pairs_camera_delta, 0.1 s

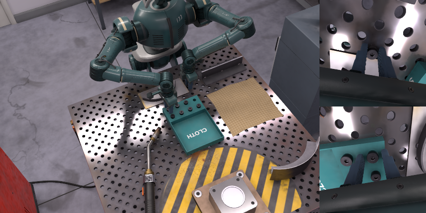R 44 9 1799, 7 61 79, -48 -67 57, 34. L 155 -113 1928, 8 61 79, 40 71 -58, 21. Base. Camera 2322, -8 -61 -79

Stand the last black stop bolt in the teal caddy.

R: position x=-1 y=-6 z=-8 | L: position x=-2 y=-16 z=-20 rotation rx=+0.0 ry=+0.0 rz=+0.1 grip=-6 | base forward=+0 left=+0 turn_left=+0.0
